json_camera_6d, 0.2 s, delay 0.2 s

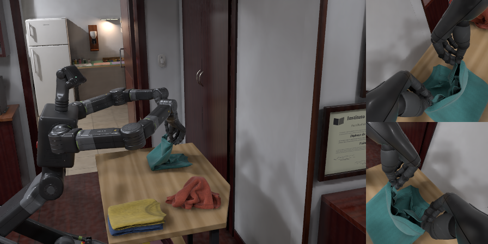R -57 98 1996, -31 90 30, 79 6 61, 0, tips 16 46 124, 21 58 125, 5 56 125, -12 52 122, -28 54 109. L -84 64 2113, -28 95 14, -94 -31 16, 0, tips 13 -49 123, 22 -53 126, 3 -55 125, -13 -47 122, -27 -49 109. Base. Camera 834, -3 -95 -30
{"right": {"position": [-0.057, 0.098, 1.996], "rotation": [-0.536, -0.428, 0.728, 0.786, 0.061, 0.615], "gripper": 0.000, "thumb": [0.016, 0.046, 0.124], "index": [0.021, 0.058, 0.125], "middle": [0.005, 0.056, 0.125], "ring": [-0.012, 0.052, 0.122], "little": [-0.028, 0.054, 0.109]}, "left": {"position": [-0.084, 0.064, 2.113], "rotation": [-0.192, 0.088, -0.977, -0.939, -0.305, 0.157], "gripper": 0.000, "thumb": [0.013, -0.049, 0.123], "index": [0.022, -0.053, 0.126], "middle": [0.003, -0.055, 0.125], "ring": [-0.013, -0.047, 0.122], "little": [-0.027, -0.049, 0.109]}, "base": [0.000, 0.000, 0.000]}

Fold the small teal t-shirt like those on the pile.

{"right": {"position": [-0.026, 0.125, 2.010], "rotation": [-0.522, -0.441, 0.731, 0.781, 0.097, 0.616], "gripper": 0.000, "thumb": [0.020, 0.081, 0.102], "index": [0.020, 0.039, 0.117], "middle": [0.005, 0.044, 0.120], "ring": [-0.012, 0.052, 0.122], "little": [-0.028, 0.054, 0.109]}, "left": {"position": [-0.053, 0.091, 2.128], "rotation": [-0.183, 0.086, -0.979, -0.932, -0.333, 0.145], "gripper": 0.000, "thumb": [0.020, -0.082, 0.102], "index": [0.019, -0.027, 0.113], "middle": [0.005, -0.047, 0.120], "ring": [-0.013, -0.047, 0.122], "little": [-0.027, -0.049, 0.109]}, "base": [0.000, 0.000, 0.000]}
